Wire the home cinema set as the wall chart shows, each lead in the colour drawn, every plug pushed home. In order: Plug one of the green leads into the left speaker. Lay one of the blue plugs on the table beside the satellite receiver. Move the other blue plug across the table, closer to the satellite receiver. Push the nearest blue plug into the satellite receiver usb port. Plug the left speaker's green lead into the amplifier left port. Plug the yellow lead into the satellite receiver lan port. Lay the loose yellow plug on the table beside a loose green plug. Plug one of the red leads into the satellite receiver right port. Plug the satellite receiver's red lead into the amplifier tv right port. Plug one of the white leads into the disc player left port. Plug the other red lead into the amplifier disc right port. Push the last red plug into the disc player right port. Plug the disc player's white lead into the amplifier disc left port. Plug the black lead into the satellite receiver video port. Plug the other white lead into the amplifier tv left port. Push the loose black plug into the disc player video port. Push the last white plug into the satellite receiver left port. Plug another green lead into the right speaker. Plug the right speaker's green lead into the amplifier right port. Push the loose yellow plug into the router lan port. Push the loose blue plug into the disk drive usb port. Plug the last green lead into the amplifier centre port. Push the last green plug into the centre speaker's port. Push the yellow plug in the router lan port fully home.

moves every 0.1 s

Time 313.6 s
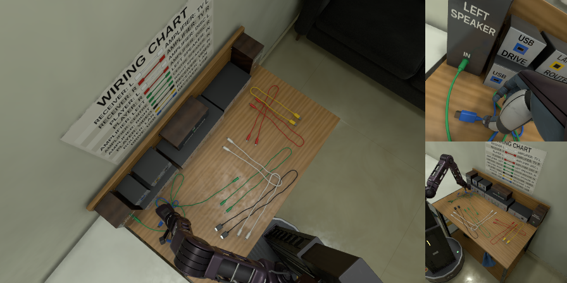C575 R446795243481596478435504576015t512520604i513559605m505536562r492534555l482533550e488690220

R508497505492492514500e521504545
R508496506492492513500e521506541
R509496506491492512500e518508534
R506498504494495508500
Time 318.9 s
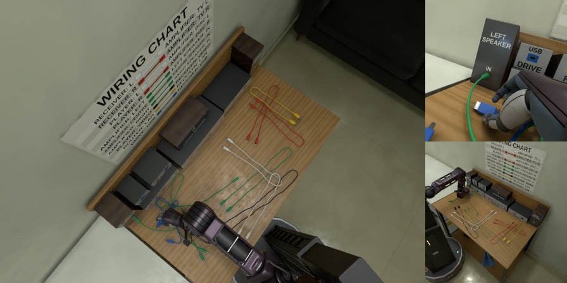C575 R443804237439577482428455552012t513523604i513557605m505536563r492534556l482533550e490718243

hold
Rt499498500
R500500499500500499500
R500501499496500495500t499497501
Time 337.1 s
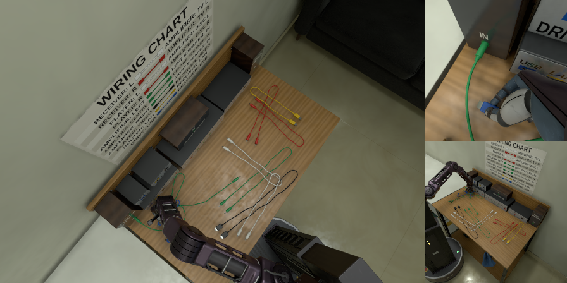C575 R441805238511576435435555553000t514532604i513550605m506537553r492536548l481535543e482707226

hold
hold
R501500499
hold
hold
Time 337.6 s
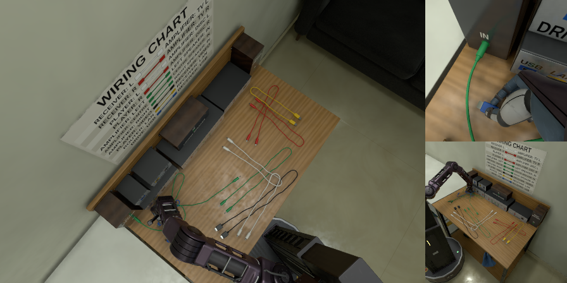C575 R441805238511576435435555553000t514532604i513550605m506537553r492536548l481535543e482707226

hold
Rt500504499i501497499
Rt501500500i500499500
Rt500498500i500502500
Rt500496500i499505500
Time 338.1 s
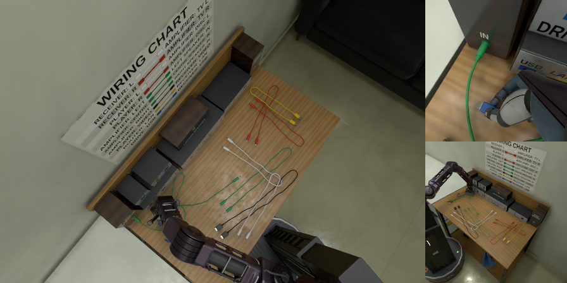C575 R441805238511576435435555553001t514530604i513551605m506537553r492536548l481535543e482707226

Rt499492500i499508500m500500502r500500501l500500501
Rt499492500i500506500m500499504r500498503
Rr500498503l501498503
Ri499505501m499500506r500498503l501499503
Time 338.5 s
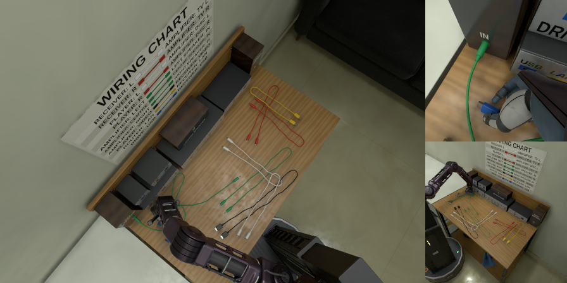C575 R441805238511576435435555553010t513522604i513555604m506536557r492534550l481534545e482707226

Ri499505501m499500505r500498503l501499504
Rr500500502l500499503
R500496502501499501500i499506501m500500502r500500502
R500490507501500502500l500500501
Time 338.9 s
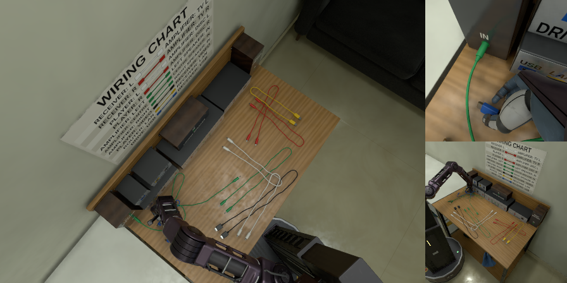C575 R441804238511576436434554552012t513522604i513558605m505536561r492533553l482533549e482706226

R501486509503500506500r500500502l500500501e509488510
R504485508507500511500i500498500e519480521
R507488505508501514500e526480529
R508491502508501513500i500497500r500501501e527486530
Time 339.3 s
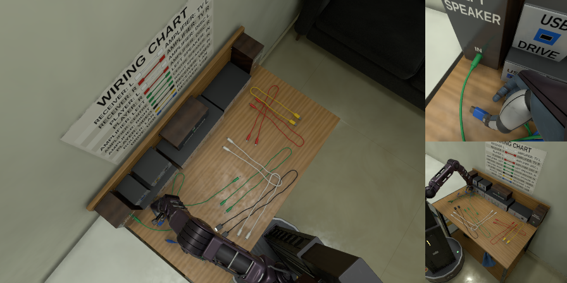C575 R442798242499582442428540557013t513522604i512559606m505536562r492533555l482533550e490699234

R507494501507501512500e525492527
R509495498507500511500
R510494499508500513500
R510492501510501515500
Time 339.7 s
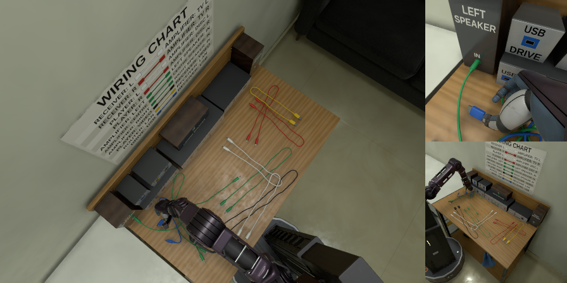C575 R445796243483586451423520561013t513521604i513558606m505536562r492534556l482533550e494694236

R510491502510501516500
R508493502508501512500
R504496502
R501499500
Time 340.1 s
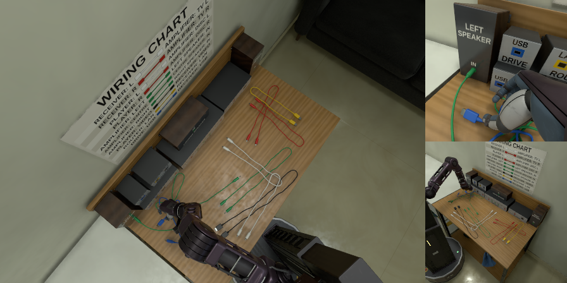C575 R447793244469587461422500563013t513521604i513558606m505536562r492534556l482533550e490694230

hold
hold
Re494503493
Re486506481
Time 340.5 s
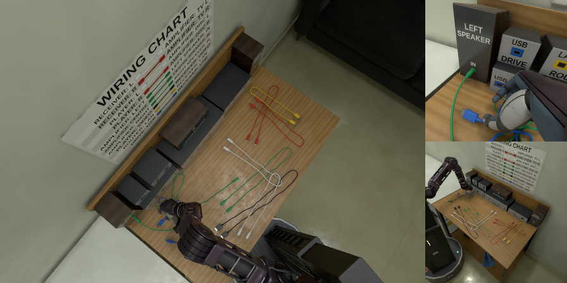C575 R447793244469587461422500563013t513521604i513558606m505536562r492534556l482533550e489694228

Re481510472
Re480514469
Re481517468
Re482520468
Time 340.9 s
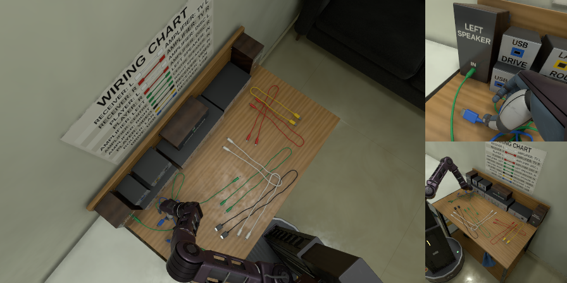C575 R447793244469587461422500563013t513521604i513558606m505536562r492534556l482533550e481699215

Re483524468
Re485527469
Re487531469
Re490532472
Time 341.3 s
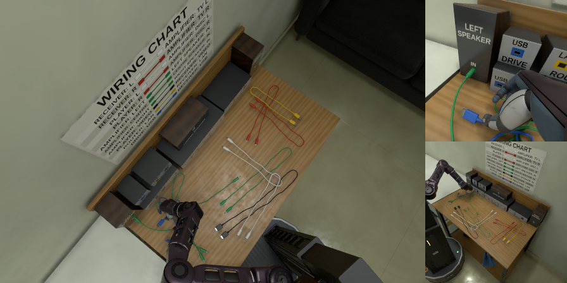C575 R447793244469587461422500563013t513521604i513558606m505536562r492534556l482533550e475710201

Re492535473
Re494538474
R500501498503501503500i500497499e497530479
R499504494507501507500t500506499i501491498m500500499r500500499l501500499
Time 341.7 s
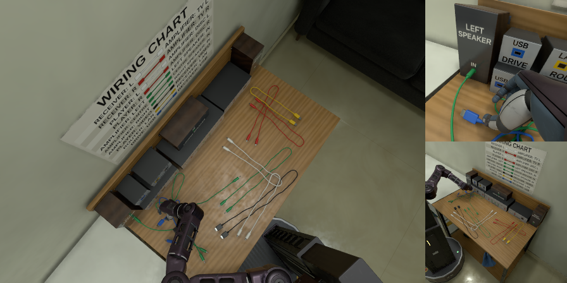C575 R447794243466587464423496563012t513522604i513556605m505536562r492534556l482533550e472725190

R499505492510501510500t500501500i501497499m500500501r500500499l501500500
R500505492512502511500t500507499i501493499m500500499r500500499l501500499
R500505493512502512500t499500500i500501500m500500501r500500501l500500501
R499504493512502512500t500507499i500494499m500500499r500500499l500500499e502513488
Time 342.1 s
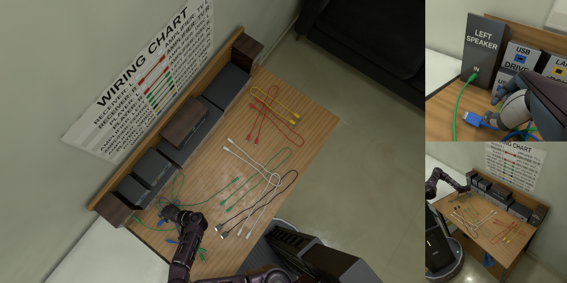C575 R446796241451585480427473562005t513526603i514551604m505536562r492534555l482533549e473731183

R499504495513503511500t500496501i499505501m500500501r500500501l500500501e507532474
R499505493513503511500t500496501e517557461
R499507491512501511500e519552466
R499510490510501509500e516534479
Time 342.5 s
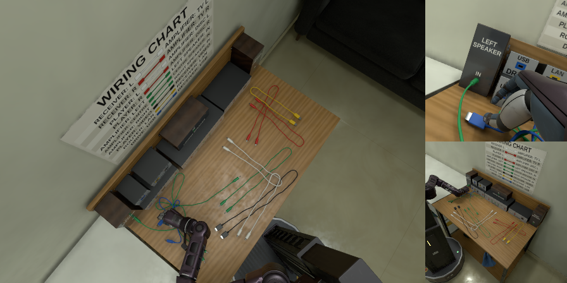C575 R444798238438578496434451557010t513523604i513555605m505536562r492534556l482533550e478748170

R499513493507501507500e515528484
R499514496e515528488
R500512497e511521494
R500506499e505510497
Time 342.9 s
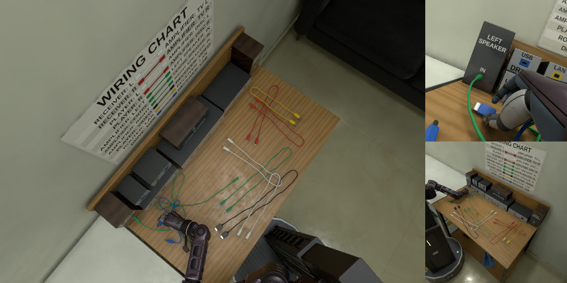C575 R444804237435576500437446555010t513523604i513555605m505536562r492534556l482533550e484759165

hold
hold
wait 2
R501500499502501501500t499505500i500496500
R502501499503501503500e508511495
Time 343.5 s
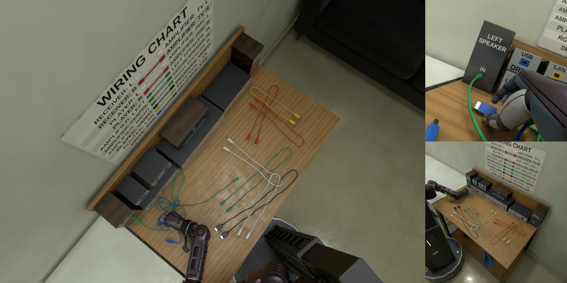C575 R444804237434575501438445555009t513524604i513555605m505536562r492534556l482533550e485760165

Ri500496500e509514496
R501501499t500504500i500496500
Rt500504500i500501500
R500501500t500502499i500497499r500500499e502504500
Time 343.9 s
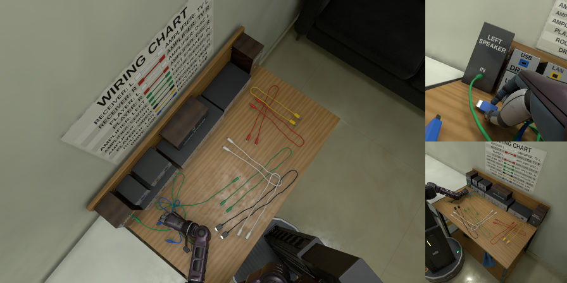C575 R444804237433574503439443554003t512528605i513552606m505536562r492534556l482533550e487764163

Rt501505498i501493498m500500498r500500498l500500498
Rm500500497r500500497
Rt500504499i501494499l500500498
Rm500500497r500500498l500500498
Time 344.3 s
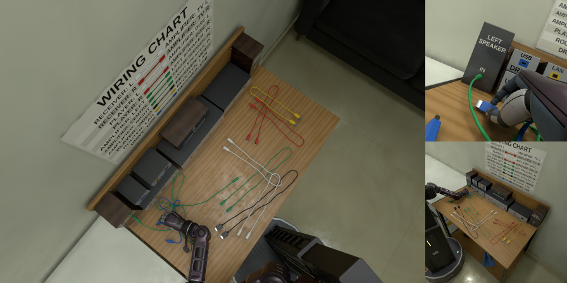C575 R444804237433574503439442554000t513531603i513550605m505536560r492534553l482533548e488764163

R500501499499500499500r500501498l500501498
R500501500494499495500
R499501501489499490500
R498501502487499487500
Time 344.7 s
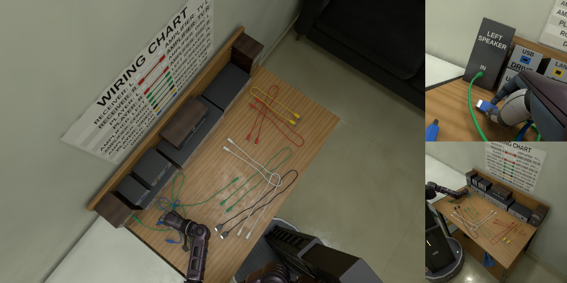C575 R444804237438578496435451558000t513532603i513551606m505536558r492535551l482534546e485762165

R498502502486499487500e485479515
R498503501486499488500
R499503501486499488500
R499503501487499488500
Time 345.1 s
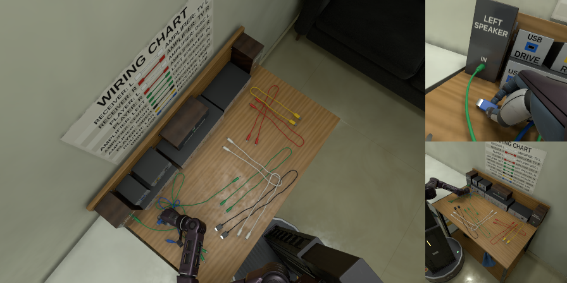C575 R443805238452585479428476565000t514533603i513553606m505536558r492535551l482534546e480754171

R499504500487499489500e490485517
R499504500489499490500e489479518
R500504500490499491500e490478518
R500504499492500492500e493481514
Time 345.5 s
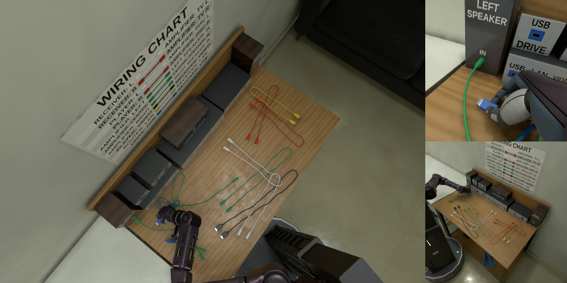C575 R443805238464586464425497566000t515534603i513554606m505536558r492535551l482534546e475745179

R500504498494500494500e495485512
R500503498499499498500e497490506
R501503497503499501500e499495501
R501503497503500502500
